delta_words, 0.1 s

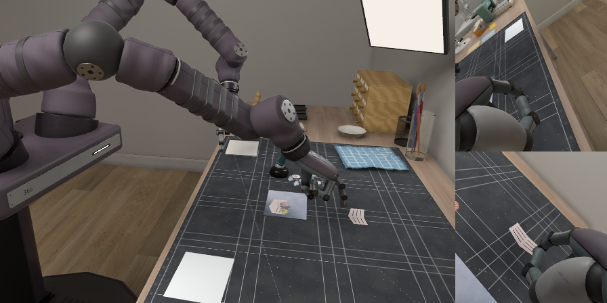R 205 457 812, -1 100 0, 100 1 8, 0, tips 33 82 101, 22 121 137, 5 18 84, -9 29 61, -22 31 56. L -5 434 1189, 0 100 0, -2 0 100, 0, tips 32 -82 98, 22 -121 137, 5 -32 67, -9 -30 61, -22 -31 56. Camera 509, 1 37 93, 100 -2 0

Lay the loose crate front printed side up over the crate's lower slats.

R right 5 down 5 near 2 ccw 1 tipright 1t500500499i500500500m500502496r500500500l500500500 L right 0t500500500m500500500l500500500
